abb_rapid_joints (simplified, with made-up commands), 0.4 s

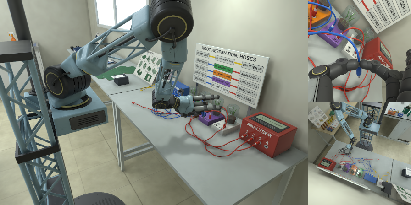R joints 58 57 43 139 -1 -67 2, 687 -160 156, 90 -17 -40, 18 -70 69, 0, tips 0 -14 158, 30 115 165, 0 9 160, -30 115 164. Torso joints 610. Base. Camera -23 -839 659, 46 78 -43, 86 -51 0
MoveAbsJ [57.5,57.0,43.4,139.2,-0.9,-67.1,1.6], v10, fine, tool0;
g_MoveTo 0.0;
Set_thumb [0.0,-14.1,157.7];
Set_index [30.3,114.9,165.0];
Set_middle [0.0,9.2,160.5];
Set_ring [-30.3,115.1,164.3];
Set_torso [610.3];
Set_base [0.0,0.0,0.0];

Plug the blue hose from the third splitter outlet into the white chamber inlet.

MoveAbsJ [62.2,68.5,45.8,134.8,-17.3,-74.1,23.3], v150, fine, tool0;
Set_thumb [0.0,-11.1,155.7];
Set_middle [0.0,3.5,157.1];
Set_ring [-30.3,114.8,164.9];
Set_torso [609.0];
